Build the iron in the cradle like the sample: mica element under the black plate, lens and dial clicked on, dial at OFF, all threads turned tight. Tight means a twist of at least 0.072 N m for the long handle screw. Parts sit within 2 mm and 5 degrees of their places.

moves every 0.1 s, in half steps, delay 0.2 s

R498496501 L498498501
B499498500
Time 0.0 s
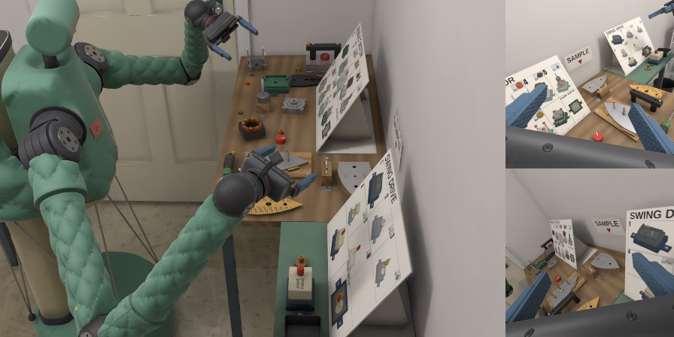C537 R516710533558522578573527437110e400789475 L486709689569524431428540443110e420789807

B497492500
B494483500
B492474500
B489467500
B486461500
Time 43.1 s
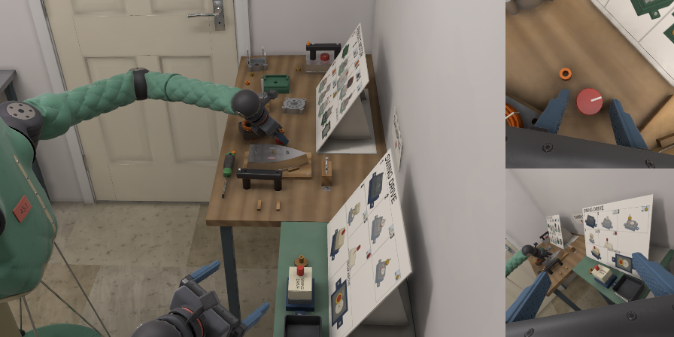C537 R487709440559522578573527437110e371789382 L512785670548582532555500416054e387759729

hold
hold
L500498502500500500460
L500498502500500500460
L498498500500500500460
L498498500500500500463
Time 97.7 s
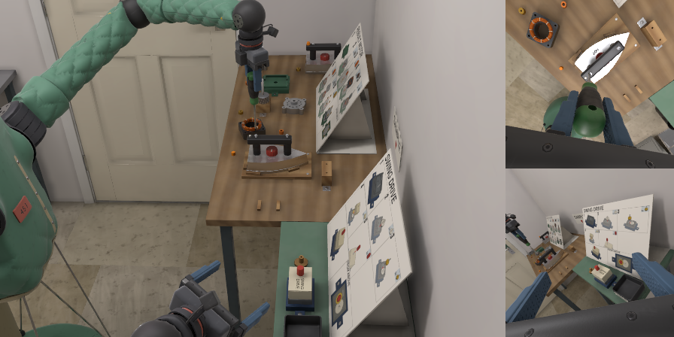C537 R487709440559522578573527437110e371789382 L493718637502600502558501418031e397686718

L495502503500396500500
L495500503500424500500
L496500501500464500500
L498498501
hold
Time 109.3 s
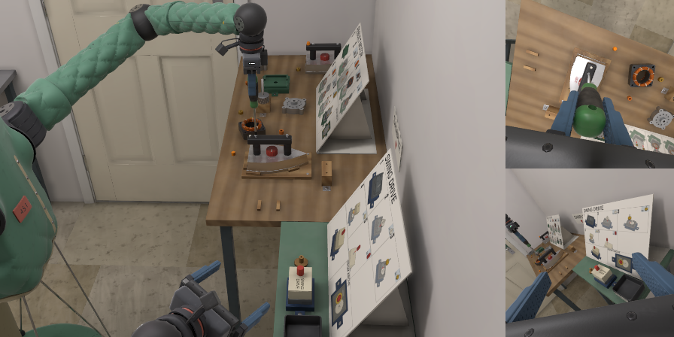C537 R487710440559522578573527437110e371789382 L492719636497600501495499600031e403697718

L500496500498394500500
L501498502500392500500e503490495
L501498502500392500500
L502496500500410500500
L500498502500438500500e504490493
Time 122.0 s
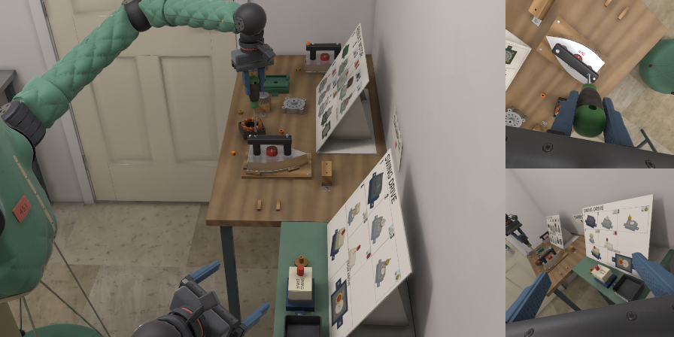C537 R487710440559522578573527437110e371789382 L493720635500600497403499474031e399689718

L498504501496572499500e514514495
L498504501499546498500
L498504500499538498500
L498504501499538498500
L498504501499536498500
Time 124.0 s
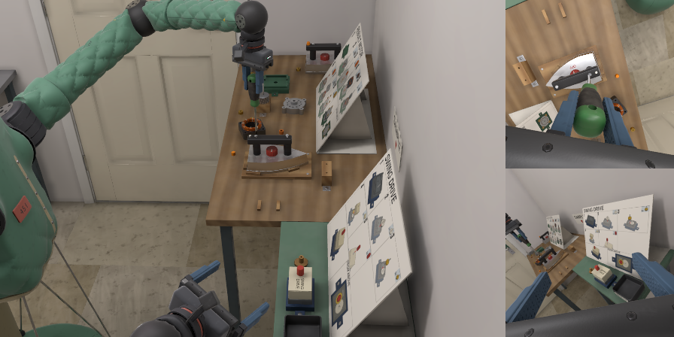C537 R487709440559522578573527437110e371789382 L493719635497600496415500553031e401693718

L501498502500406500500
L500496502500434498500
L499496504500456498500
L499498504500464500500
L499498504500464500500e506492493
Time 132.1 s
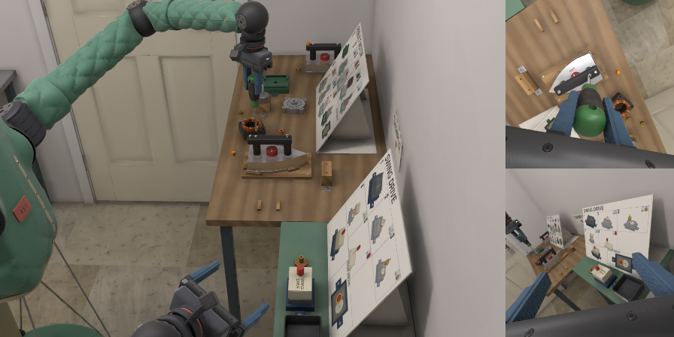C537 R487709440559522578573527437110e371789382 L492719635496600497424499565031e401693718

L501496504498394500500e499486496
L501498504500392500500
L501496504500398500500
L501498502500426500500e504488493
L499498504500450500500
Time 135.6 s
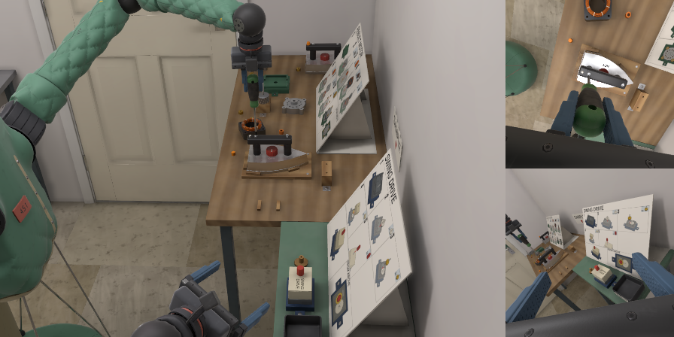C537 R487710440559522578573527437110e371789382 L492719637500600505600500500031e393672714

L500508502500546500500
L501506502500590500500
L503506503498608500500e514528503
L503506503498614500500
L502506500500612500500
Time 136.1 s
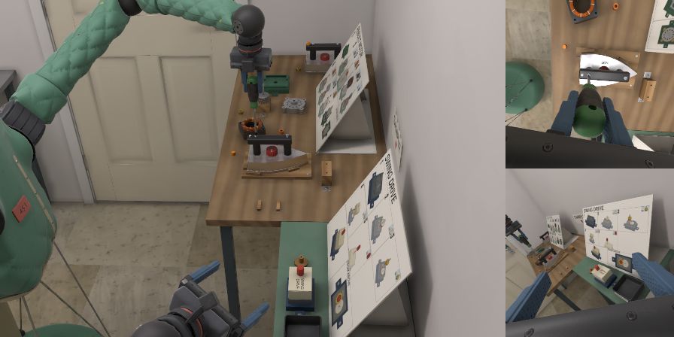C537 R487710440559522578573527437110e371789382 L493720637502600505594500467031e394675715

L502506499500608500500e516528504
L502506499500610500500
L500506498498610500500e512526503
L500506500499610498500
L498506500499608498500
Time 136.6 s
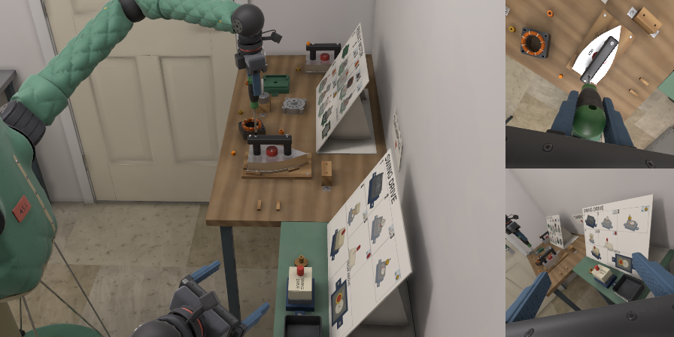C537 R487709440559522578573527437110e371789382 L494721636504600501520501402031e396681717

L498506500499608498500e515524499
L499506498499606498500
L499506498499606498500
L496506499499608498500e517522496
L496506499499592498500
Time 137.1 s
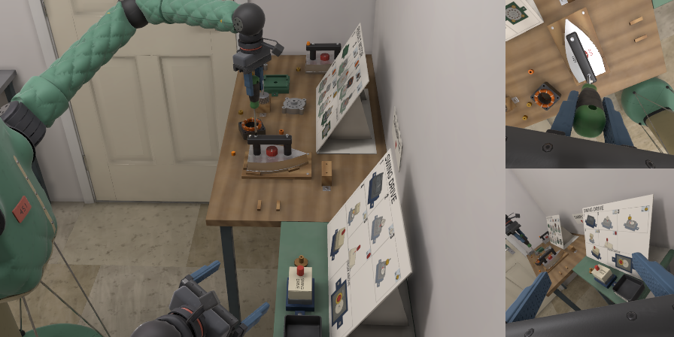C537 R487709440559522578573527437110e371789382 L494721636502600497427499431031e397687719

L498506500499566498500
L498506501499544498500
L498506501499536498500
L498506501499536498500
L500506502498536500500e510506494
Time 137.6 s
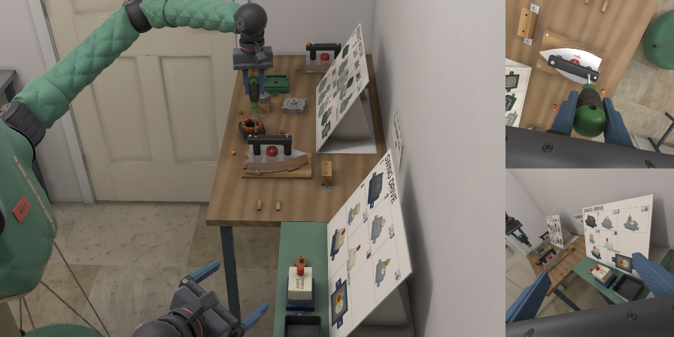C537 R487710440559522578573527437110e371789382 L493721635499600496400499498031e399691718

L500506502498536500500
L498506501499538498500
L498506501499538498500
L498506501499536498500
L498506501499538498500
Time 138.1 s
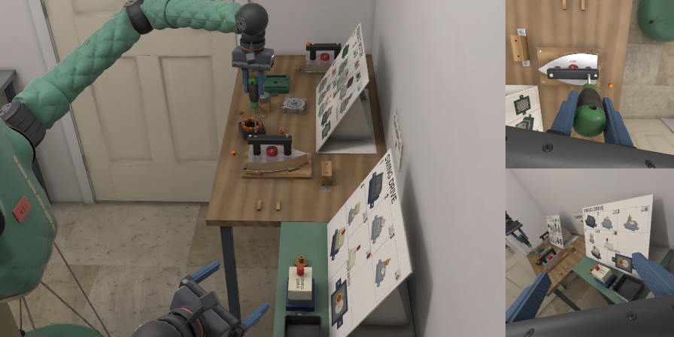C537 R487710440559522578573527437110e371789382 L493721635497600496405499532031e400692718

L498506501499538498500
L498506501499546498500e509508496
L497506503499574498500
L495506503499600498500e514518495
L497506505498610500500
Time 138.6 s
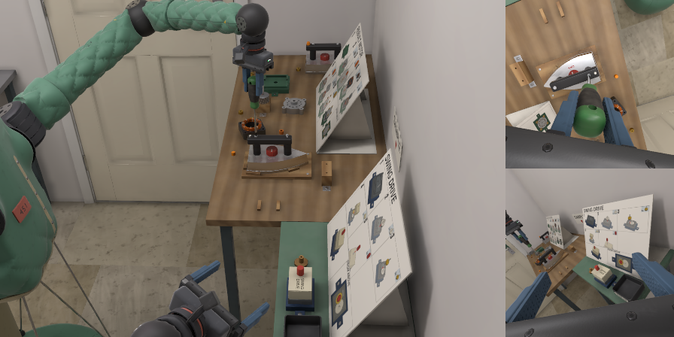C537 R487709440559522578573527437110e371789382 L492721635496600497424499565031e401693718

L497504505496600499500e514518495
L497496503496556499500
L498490501499506498500
L499488498499450498500
L499490498499410498500e501490496
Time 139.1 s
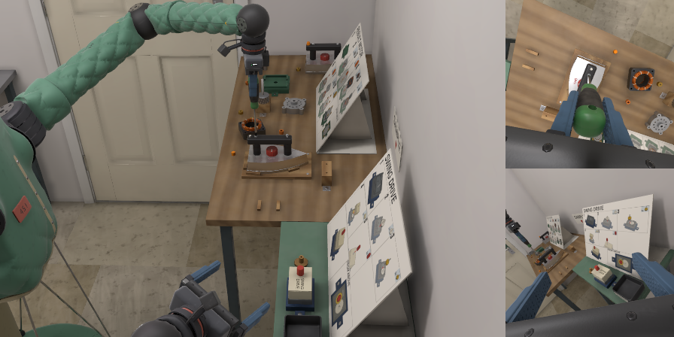C537 R487710440559522578573527437110e371789382 L492721636494600500495499600031e403696717

L500496500500396500500e497484497
L500498502500398500500
L500498500500420500500
L500498502500450500500
L500496502499464498500
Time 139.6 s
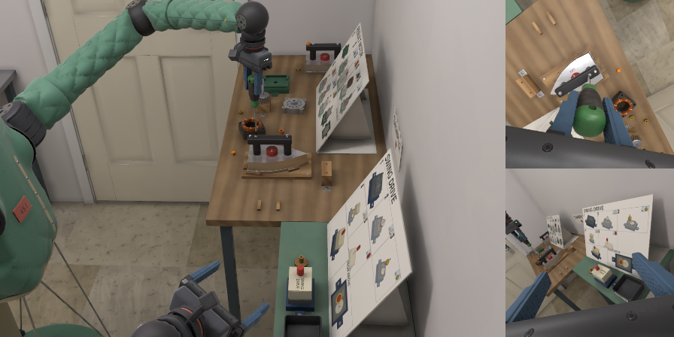C537 R487709440559522578573527437110e371789382 L492719635496600497428500569031e401693718

L500496502499464498500
L500496502500464500500e506492493
L500496502500464500500
L498498501500464500500
L498500501500464500500
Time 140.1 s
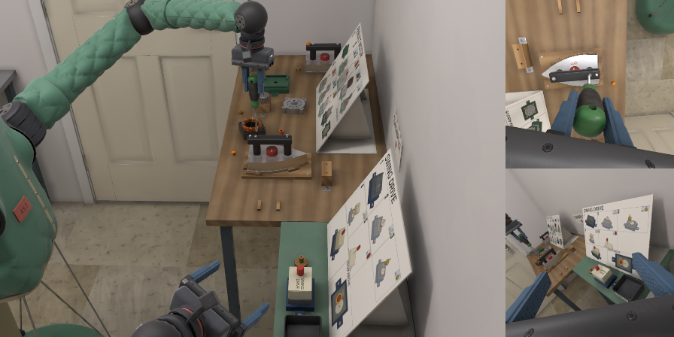C537 R487709440559522578573527437110e371789382 L493719635498600495406500535031e400692718

L500498502500464500500
L499496504500466500500
L499496504500464500500e504492493
L500496502500464500500
L500496502500446500500
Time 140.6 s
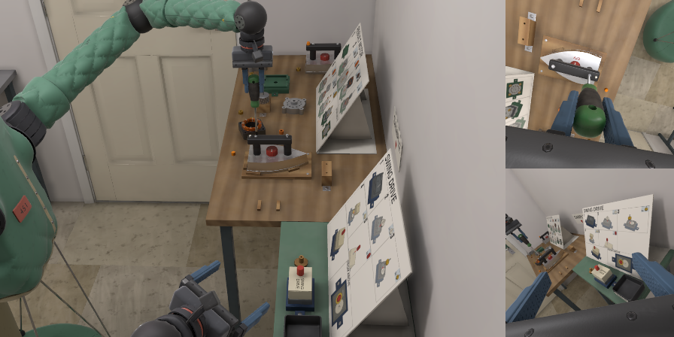C537 R487709440559522578573527437110e371789382 L493720635500600495400500504031e399691719

L499498504500416500500e501488496
L499498506499414498500
L499496504500440498500
L499498504500458500500
L500498502500464500500
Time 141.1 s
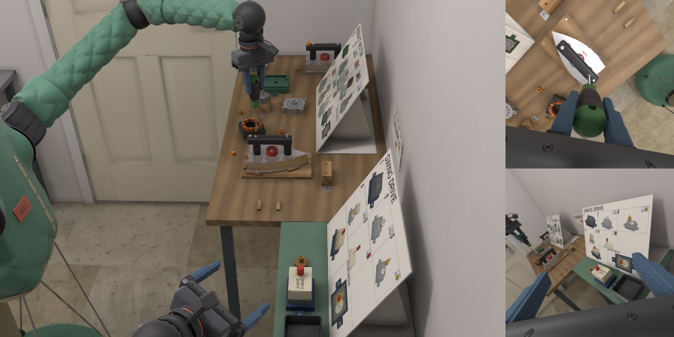C537 R487709440559522578573527437110e371789382 L494719635503600496417500445031e397687719

L497498503500464500500e504492493
L497498503500464500500
L497496503500454500500
L497496505500426500500e504486491
L497498505500404500500
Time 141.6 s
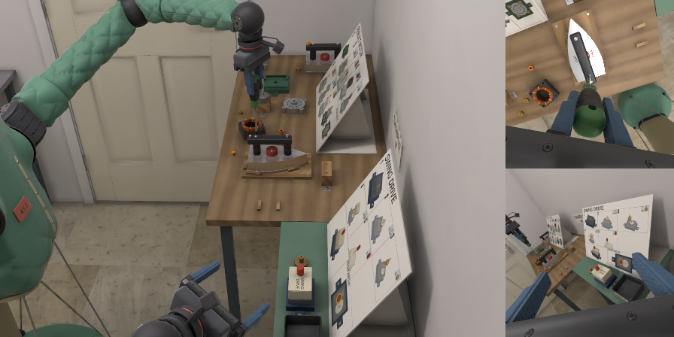C537 R487710440559522578573527437110e371789382 L494720636504600497443500418031e396685719

L497496505500396498500e503476486
L497498505500392498500
L495496505500390500500
L495498505500392500500e508478483
L495498503500394500500
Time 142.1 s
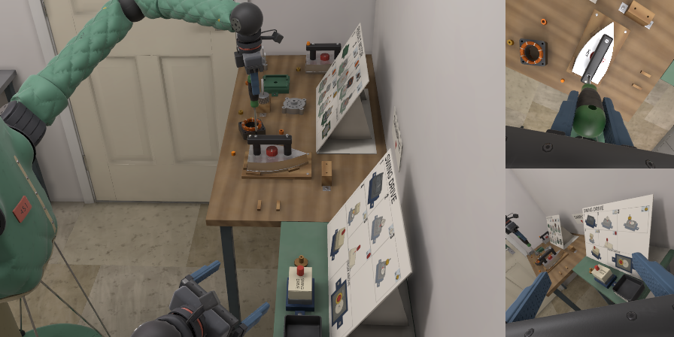C537 R487709440559522578573527437110e371789382 L494719637505600502526500403031e394680717

L493496502500394500500e507474481
L493496502500392500500
L494494501500394500500
L496498501500430500500
hold
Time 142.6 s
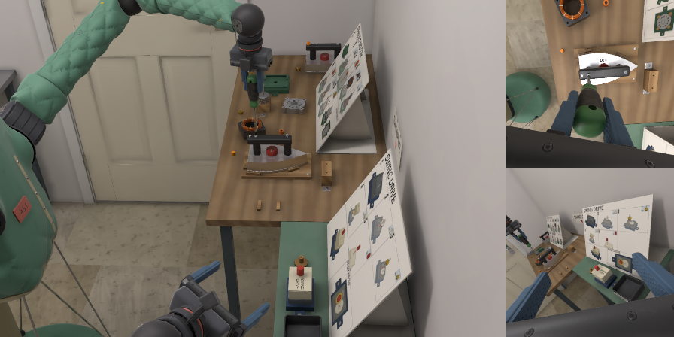C537 R487710440559522578573527437110e371789382 L493719637502600505596500472031e394673714

L497498503500496500500
hold
hold
L498498501
L498500501
L498506501
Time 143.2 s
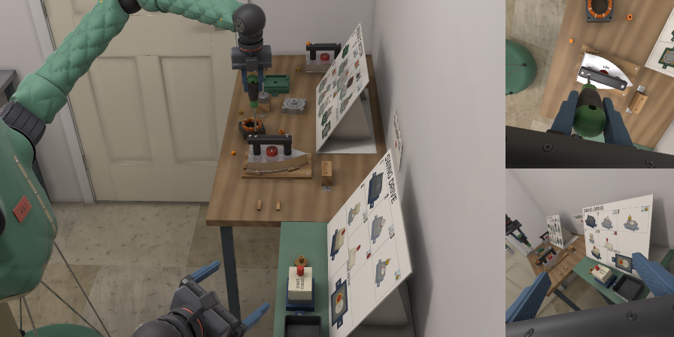C537 R487709440559522578573527437110e371789382 L492720637500600506600500503031e394672714

L497510503500504500500
L500508502500542500500e511510499
L501506502498584500500e512520503
L501506502498606500500
L501506502498612500500e510532509
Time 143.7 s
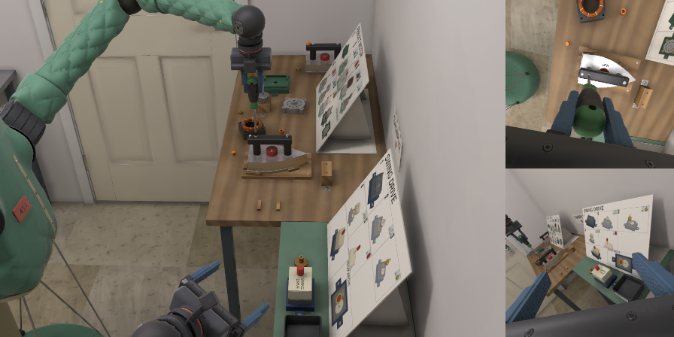C537 R487709440559522578573527437110e371789382 L492721637501600506598500481031e394673714

L501506502498610500500
L502506500498612500500
L502506500498612500500e514528503
L500506500498612500500
L500506500499614498500
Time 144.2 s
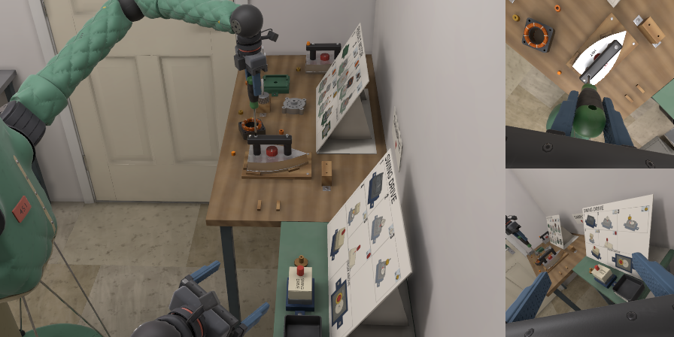C537 R487710440559522578573527437110e371789382 L493721637505600502534500406031e395680717

L500506500499612498500e514528501
L500506498498612500500
L499506498500608498500
L498506500499582498500e513518499
L498506501499554498500
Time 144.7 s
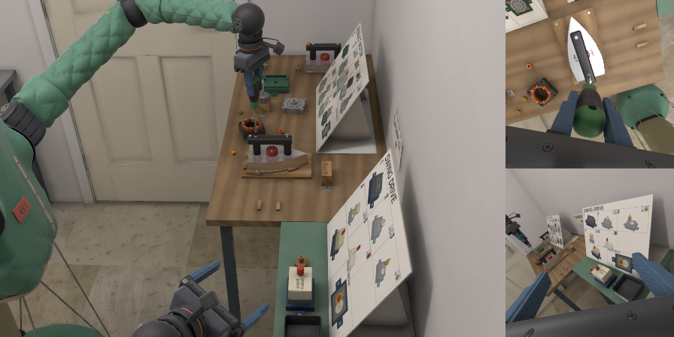C537 R487709440559522578573527437110e371789382 L494721636503600497434499425031e396686719

L498506501499540498500
L498506501499536498500
L500506500499536498500
L498506500499538498500
L498506500499538498500
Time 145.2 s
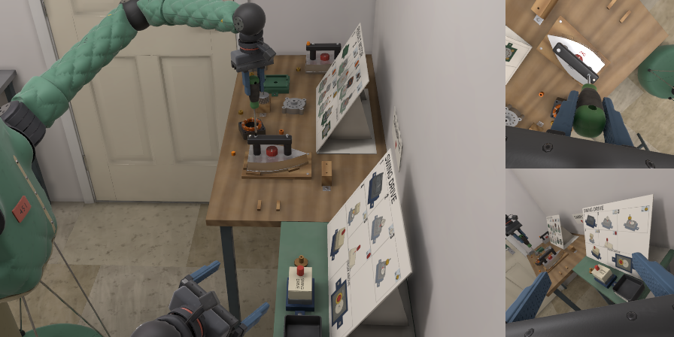C537 R487710440559522578573527437110e371789382 L493721636501600495407499463031e397689719

L498506501499536498500e509508496
L500506502499536498500
L500506502498538500500
L500506502498538500500
L498506501499538498500
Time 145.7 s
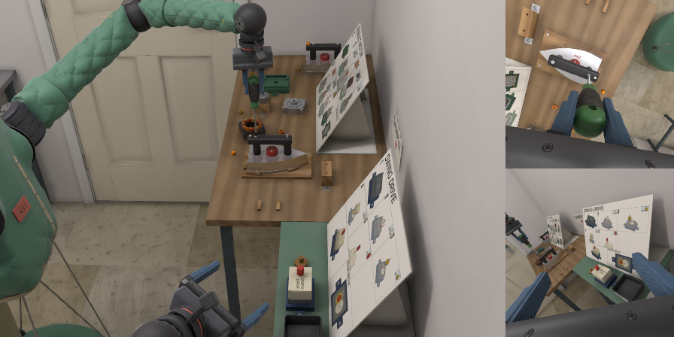C537 R487709440559522578573527437110e371789382 L493721635499600495400499497031e398690719

L496506501499544498500e509510496
L496506501499552498500
L498506501499558498500
L498506501498560500500
L498498501500482500500e505498495
